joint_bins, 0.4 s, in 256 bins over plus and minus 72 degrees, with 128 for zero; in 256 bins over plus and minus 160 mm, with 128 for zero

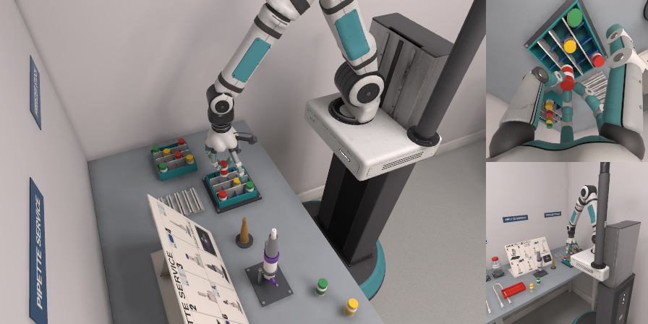R joints 11 21 125 0 34 -10, 474 -76 129, 0 0 -100, 100 -1 0, 20, tips 0 -18 146, 89 -29 145, 11 15 146, -11 15 146, -89 -29 145. Torso joints 712. Base. Camera 730 696 947, -27 -65 -71, -92 39 0

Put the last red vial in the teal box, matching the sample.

128 129 128 128 127 128 9 128 128 128 128 128 128 128 128 128 128 128 128 128 128 128 128 128 128 128
